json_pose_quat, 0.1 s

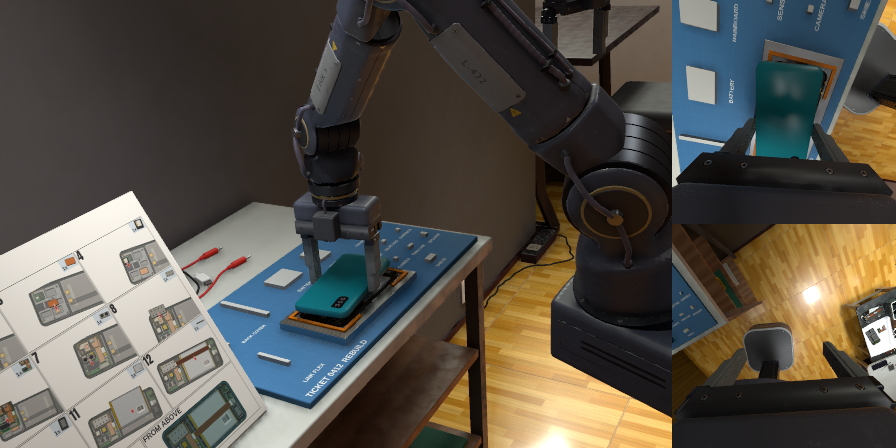R 438 -182 265, 0 0 -100, 0 -100 0, 110. L 402 348 54, 0 0 -100, -86 -51 0, 80. Base. Camera -434 877 557, 78 -49 -39, -57 -82 -10
{"right": {"position": [0.438, -0.182, 0.265], "rotation": [0.001, 1.000, 0.000, -0.001], "gripper": 0.110}, "left": {"position": [0.402, 0.348, 0.054], "rotation": [0.000, -0.868, 0.496, 0.000], "gripper": 0.080}, "base": [0.000, 0.000, 0.000]}

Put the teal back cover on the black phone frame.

{"right": {"position": [0.439, -0.181, 0.265], "rotation": [0.000, 1.000, 0.000, -0.001]}, "left": {"position": [0.399, 0.342, 0.050], "rotation": [0.000, -0.840, 0.543, 0.000], "gripper": 0.078}}
